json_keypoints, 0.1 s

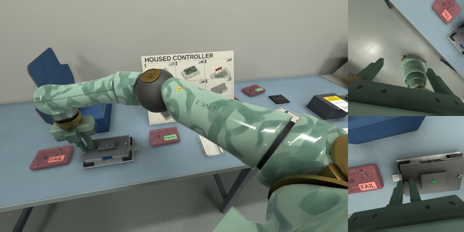R 611 -18 56, 0 -1 -100, -39 -92 1, 16. L 456 242 242, 0 0 -100, 0 -100 0, 110. Base. Head -39 41. Camera 159 -53 495, 58 -47 -66, -63 -78 0
{"right": {"points": [610.8, -16.3, 175.7, 618.1, -1.6, 55.5, 604.0, -34.5, 55.9]}, "left": {"points": [456.3, 241.8, 362.3, 456.2, 176.8, 242.3, 456.1, 306.8, 242.3]}, "base": [0.0, 0.0, 0.000], "head": [-0.681, 0.724]}

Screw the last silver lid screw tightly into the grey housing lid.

{"right": {"points": [610.8, -16.4, 176.1, 609.0, 0.4, 55.9, 612.6, -35.2, 56.2]}, "left": {"points": [456.1, 241.6, 362.3, 456.1, 176.6, 242.3, 456.1, 306.6, 242.3]}, "head": [-0.680, 0.724]}
